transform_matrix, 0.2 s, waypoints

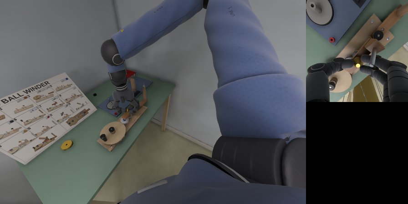R 573 -87 82, -1 1 -100, -33 -95 0, 15, tips 0 -19 157, 15 19 159, -15 18 159. Base. Camera 129 -41 577, 63 -32 -70, -45 -89 0
matrix: 0.945 -0.326 -0.012 0.573 -0.326 -0.946 0.006 -0.087 -0.013 -0.001 -1.000 0.082; gripper: 0.015; thumb: 0.000 -0.019 0.157; index: 0.015 0.019 0.159; middle: -0.015 0.018 0.159
base: 0.000 0.000 0.000

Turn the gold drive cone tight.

matrix: 0.811 -0.585 -0.010 0.573 -0.585 -0.811 0.010 -0.087 -0.014 -0.002 -1.000 0.083; gripper: 0.000; thumb: 0.000 -0.011 0.154; index: 0.015 0.011 0.156; middle: -0.015 0.010 0.156
